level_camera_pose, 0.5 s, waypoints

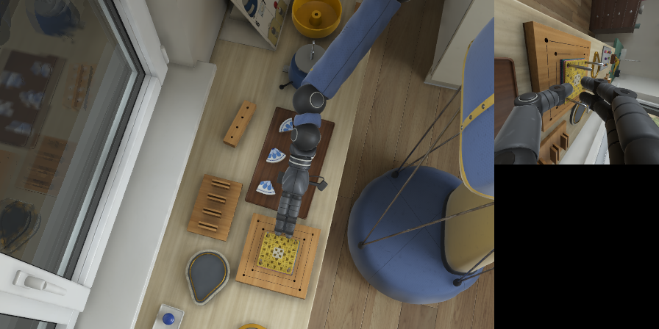R 35 1547 350, -22 52 -83, -13 -85 -50, 11, tips 0 -18 176, 15 16 178, -15 16 178. Camera 1625, -4 94 33, 100 5 0
R509887338478552417487415450011t500500500i500500500m500500500

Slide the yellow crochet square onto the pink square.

R509880339479556420486417446013t500500501i500501500
